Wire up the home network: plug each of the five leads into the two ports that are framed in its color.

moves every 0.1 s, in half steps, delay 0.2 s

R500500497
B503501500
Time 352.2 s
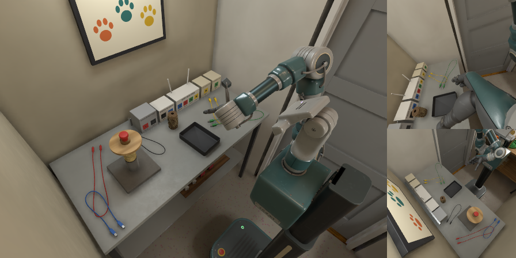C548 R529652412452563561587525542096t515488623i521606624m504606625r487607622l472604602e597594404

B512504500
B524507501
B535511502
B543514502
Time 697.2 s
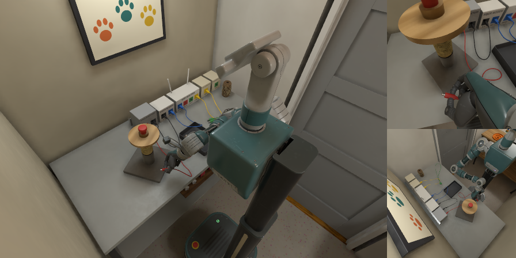C548 R474724385459576450475544586002t518534606i519557607m506545563r490543556l478542551e555696444

R525502595481522491500i502490495e576472542
R525504598480524493500t501511495e577466540
R522504601480524495500e580464534
R522502601481524497500e576464529
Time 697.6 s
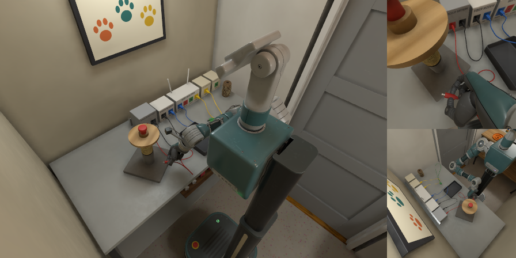C548 R477724398457573447486552584001t518535606i520557607m506545563r490543556l478542551e565693450

R522502601483522498500
R522500601483522498500
R522500601483520501500
R519498601486520504500
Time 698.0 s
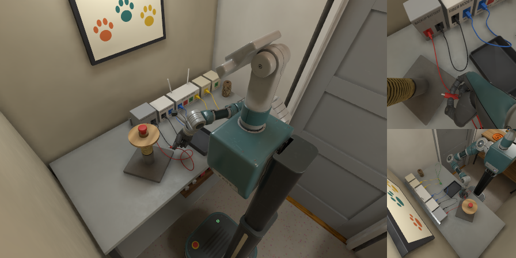C548 R482725420450567446502564577001t518535607i520557608m506545563r490543556l478542551e581685456

R519498601489520506500
R518496600490518505500e546464509
R521498600490518505500
R522500598492520506500
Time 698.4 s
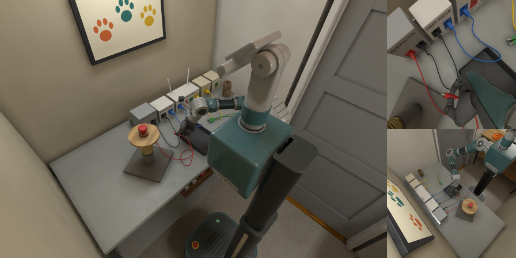C548 R486725442440560447512572568001t518535607i520557608m506545563r490543556l478542551e593678458

R526502596492522503500
R529504596490524502500
R532506596490524502500
R536508595490524502500
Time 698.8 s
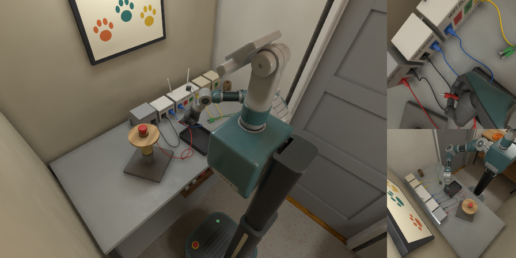C548 R490725461432555451518577562001t518535607i520557608m506545563r490543556l478542551e600673459

R537510593490526502500
R537512593489526501500
R534518590490526499500e496494504
R528524588492524500500
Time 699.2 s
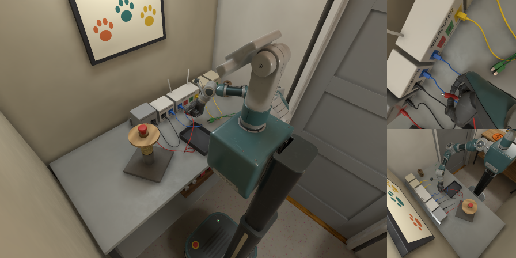C548 R497726483423550460527582551001t518535607i520557608m506545563r490543556l478542551e604670459

R521532575493520502500
R512536562493516502500
R502538545497510500500t502512494i501489494
R494538530499506499500
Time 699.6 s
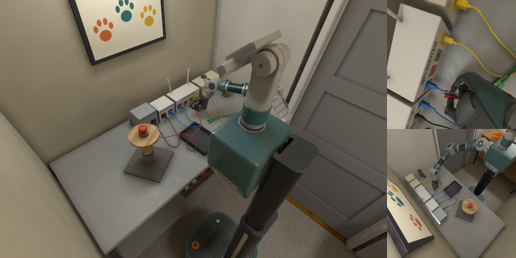C548 R504731504416547472535586538001t518535607i520557608m506545563r490543556l478542551e601671460

R494524513t501514492i500487492
Rt501511494i497490494
hold
hold
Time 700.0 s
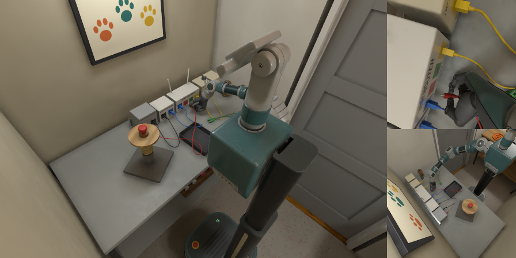C548 R504739512415546475537587534000t518535607i523556608m506545563r490543556l478542551e595675460

Rt502511494i501491495
hold
R497498500497500497500
R493498505493500493500
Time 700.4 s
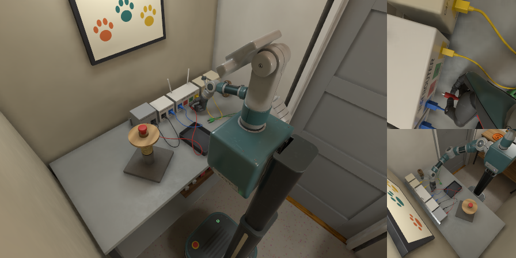C548 R504739512415546475537586534000t519535607i519556607m506545563r490543556l478542551e595675460

R490498508488500489500
R489498509485498487500
R490498508485498487500
R490496508485498487500
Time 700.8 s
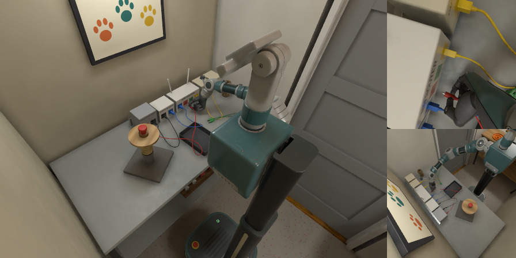C548 R503739513417548473541586530000t520535606i519556608m506545563r490543556l478542551e590675461

R490496508491500489500
R490498508497500494500
R494498503
hold
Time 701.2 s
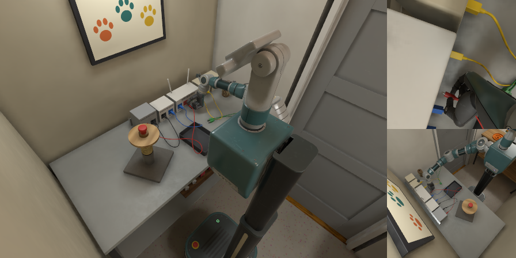C548 R501739516422553467548585522000t520535606i519556608m506545563r490543556l478542551e580673464

R500498497500500500500
hold
Rt500511494
hold
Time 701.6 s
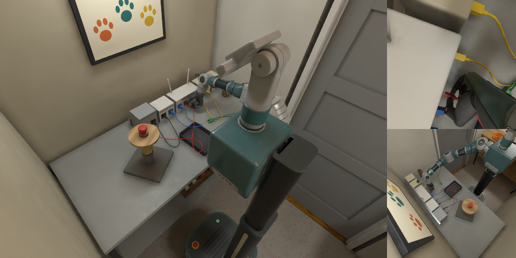C548 R500739517422553467549585521000t520535606i519556608m506545563r490543556l478542551e578673464

R497496497
R496496499
R494498500
R496498502
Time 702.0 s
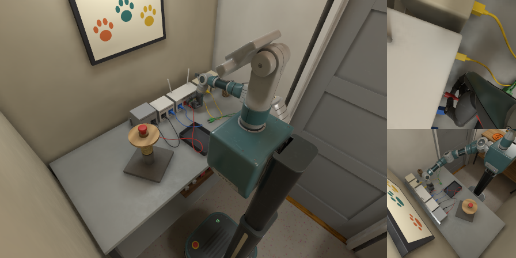C548 R500739517422553467549585521000t519535606i519556608m506545563r490543556l478542551e577673464

R496496502
R494496503t500512493i502488493
Rt501515492i503486492
R500498497t501517490i502484489
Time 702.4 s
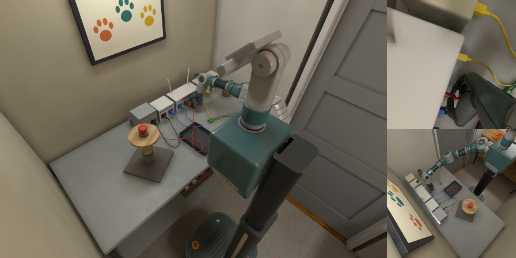C548 R499739517422553467549585521000t519535606i519557608m506545563r490543556l478542551e576673464

Rt503517490i500483489
hold
hold
hold
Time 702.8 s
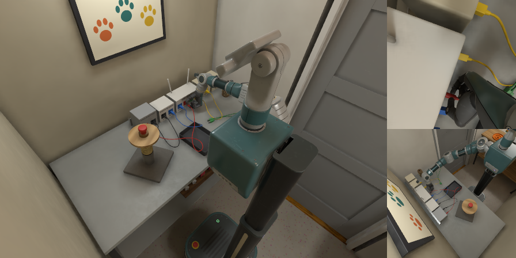C548 R499739517422553467549585521000t517536606i519556607m506545563r490543556l478542551e576673464

hold
Rt503515491i503486491m500501499r500501499l500500499
R500496494t502511494i502490494l500501499
Rt502510495i502491495l500500499
R501496496
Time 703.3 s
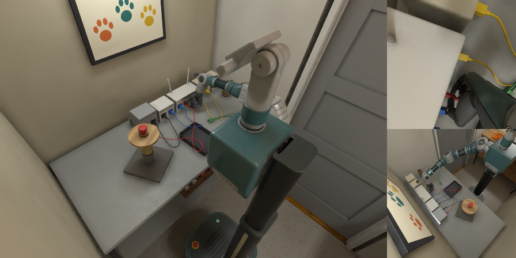C548 R499739517422553467549585521000t518536606i519556607m506545563r490543556l478542551e576673464

R500496497
R496496499
R494496500
R496496502t501511494i501489493m500499501r500499501l501500501
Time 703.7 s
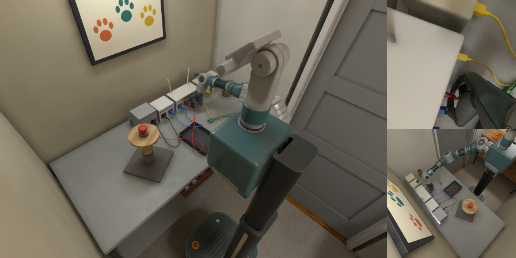C548 R499739517422553467549585521001t518535606i520556608m506546562r490544555l478542550e576673464

R496496502t502513493i502487492
R496496502t502515491i502485490
Rt503518490i504483489
Rt503519488i504482487
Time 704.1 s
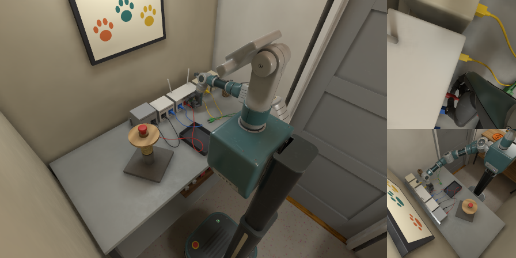C548 R499738518422553467549585521000t518536606i519556608m506545563r490543556l478542551e575673464

R500498497t504521486i505480485
hold
Ri505480486
Rt503521487
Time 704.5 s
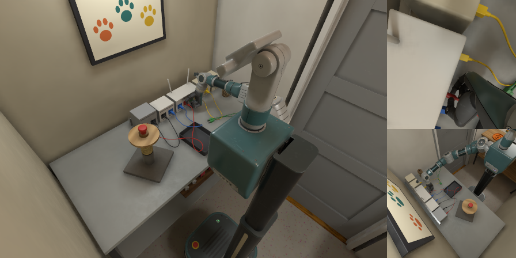C548 R499738518422553467549585521000t518536606i519556607m506545563r490543556l478542551e575673464

hold
hold
R499500499
R497502503
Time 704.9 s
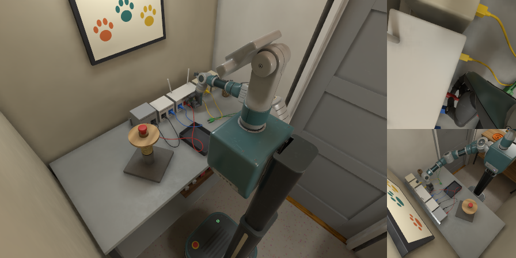C548 R499738518422553467549585521000t518536606i519556607m506545563r490543556l478542551e575673464

R496502507
R493502507
R490502508
R489500509
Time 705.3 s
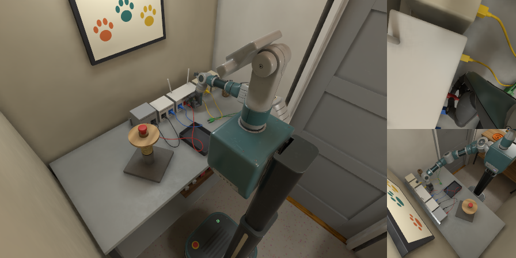C548 R499738518422553467549585521000t517536606i519556607m506545563r490543556l478542551e574673464

R488496511
R488494511
R485494511
R484494512
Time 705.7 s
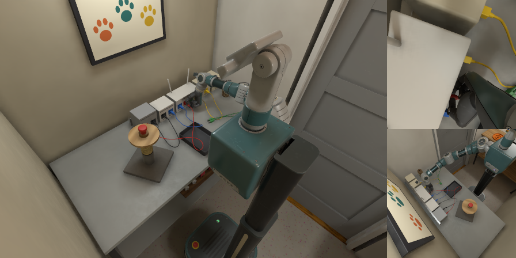C548 R498739519422553467549585521000t513537605i519556608m506545563r490543556l478542551e571673464

R499500499500500500500
hold
hold
hold
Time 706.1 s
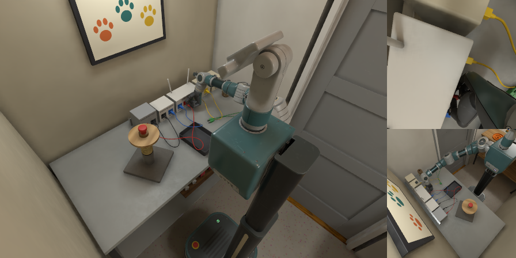C548 R498739520422553467549585521000t512537605i519556608m506545563r490543556l478542551e570673464

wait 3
R494496500
R494492500
R492492503t508520487
R490492505
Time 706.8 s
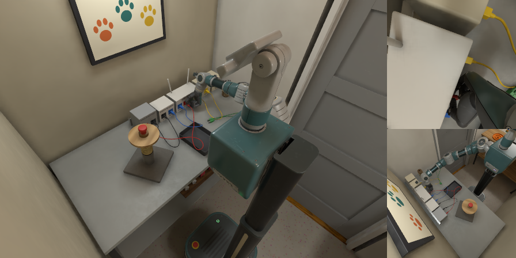C548 R498739520422554467549584521000t512537605i519556608m506545563r490543556l478542551e570673464

R488492508
R486492509
R485492511
R484490512
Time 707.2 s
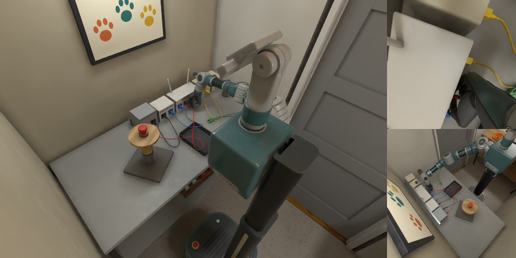C548 R498739520423554466550584521000t511537605i519556608m506545563r490543556l478542551e569672464

R499500499500500500500
hold
hold
hold
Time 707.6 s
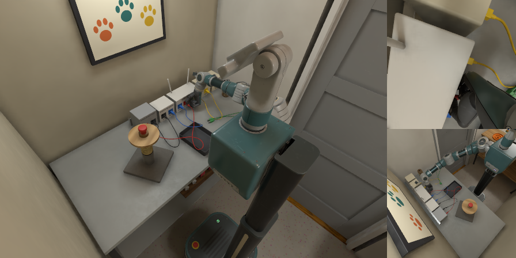C548 R498739520423554467550584520000t510538604i519556608m506545563r490543556l478542551e568672464

hold
hold
R496496499
R494492497
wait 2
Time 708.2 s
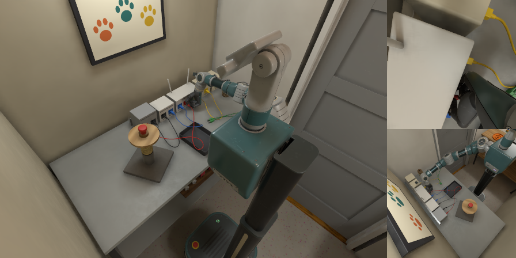C548 R498739520423554466550584520000t511537604i519556607m506545563r490543556l478542551e569673464

R496490499
R494488497
R493486499
R492486500
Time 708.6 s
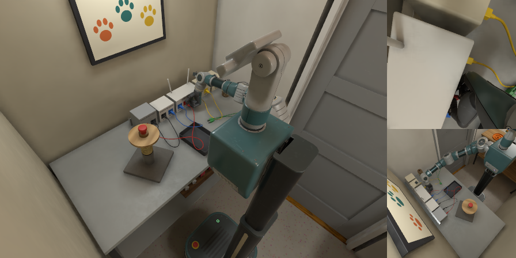C548 R498739520423554466550584520000t511537605i519556608m506545563r490543556l478542551e570672464

hold
hold
hold
R490490502
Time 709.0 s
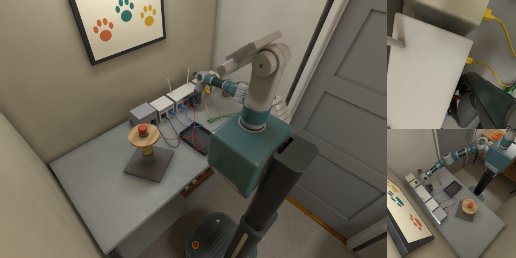C548 R498739520423554466550584520000t512537605i519556608m506545563r490543556l478542551e570672464

R489488503
R486488506
R483486509
R481486509
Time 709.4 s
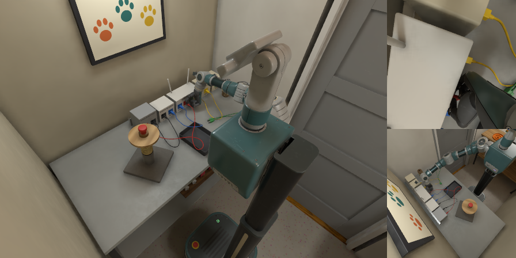C548 R498738520423554466551584520000t512537605i519556608m506545563r490543556l478542551e569672464

R483486507
R482486508
R479484511
hold
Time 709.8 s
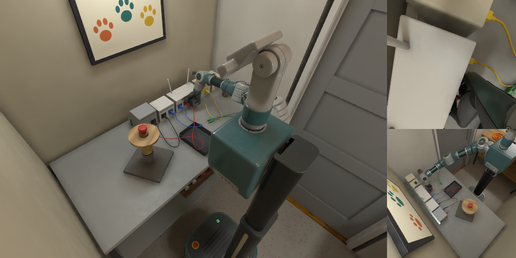C548 R497738521423554466551584519000t511538605i518557608m506545563r490543556l478542551e567672465

R481484509
R499500499500500500500
hold
hold
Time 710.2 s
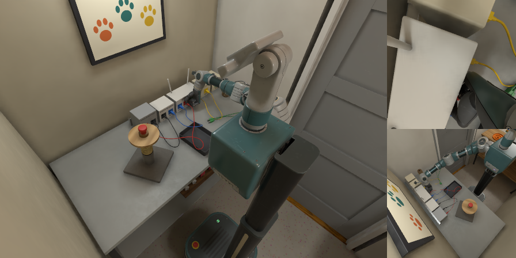C548 R496738521423554466551584519000t511538604i518557608m506545563r490543556l478542551e565671465

hold
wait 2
R497498497t507515491i504484490
R498498496t502505497i501494497
R500498494t500499500i500500501
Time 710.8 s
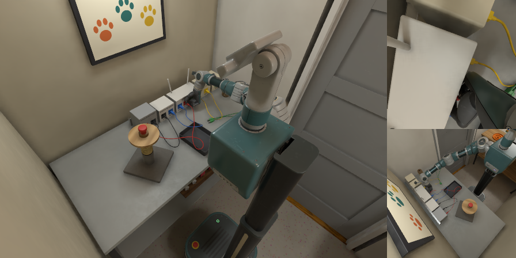C548 R497738521423554466551584519000t511537605i518557608m506545563r490543556l478542551e566671465

Rt500499500i500501500
R500498492t500498500i500502500
R503496494t501497500i500502499
R517490505t501494500i499506499m500500502r500499501l500499501
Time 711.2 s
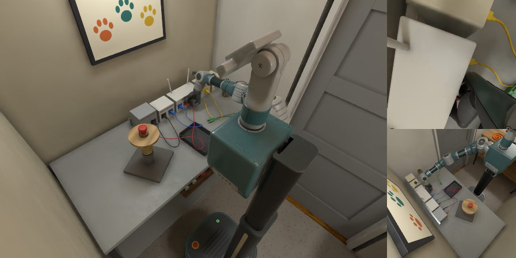C548 R497738521423554466551584519000t511536605i518558609m506545563r490543556l478542551e567672465

R535478515501500501500t503491501i498510499m500499506r500500503
R548456516503500503500t504494501i499507500r500499504l500498505
R547432508504498504500t504497501m500500506r500497504l500499503
R535416488507488504500t503500501m500500506r500498506l501499505
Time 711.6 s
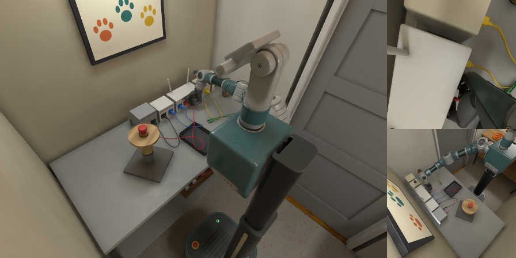C548 R500736523423554466551584520010t512530605i518564607m506544565r490542557l478541552e570671465

R521414468512480505500i500499500l501499504
R509424454516474506500l501499504
R503434452516470506500m500500501r500500502l500500502
R500442452515468508500l500500501e542478498
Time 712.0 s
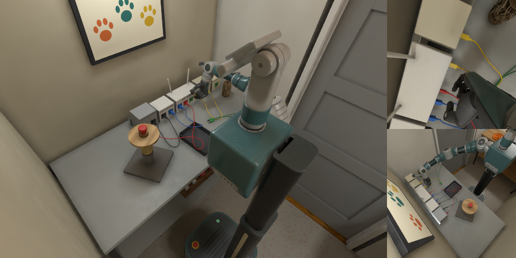C548 R507723522424554464547584526014t516527606i517568608m506544572r490540563l478540556e585667466

R499448450516468509500
R499450450515470511500
R497452449515470511500
R496452451513468512500
